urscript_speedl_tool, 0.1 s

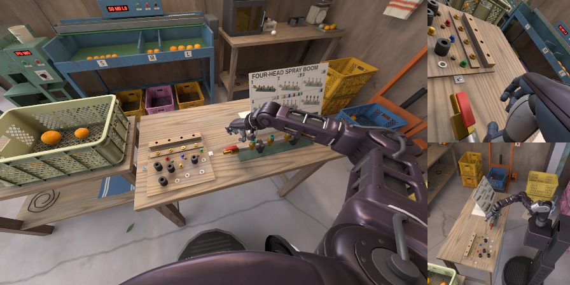R 92 475 395, 0 100 -1, -75 1 66, 22, tips 13 15 91, 13 64 92, 5 36 62, -8 34 55, -18 33 50. Base. Head -9 52. Camera 568, 0 79 61, 100 0 0

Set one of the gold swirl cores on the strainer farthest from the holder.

speedl(in_tool([0.135, 0.179, 0.045, 0.02, 0.01, 0.21]), a=5)
rq_move(228)
set_thumb([0.000, 0.000, 0.000])
set_index([0.004, -0.023, -0.002])
set_middle([0.000, 0.000, 0.000])
set_ring([0.000, 0.000, 0.000])
set_little([0.000, 0.000, 0.000])
set_base([0.000, 0.000, 0.00])
set_head([0.00, 0.00])
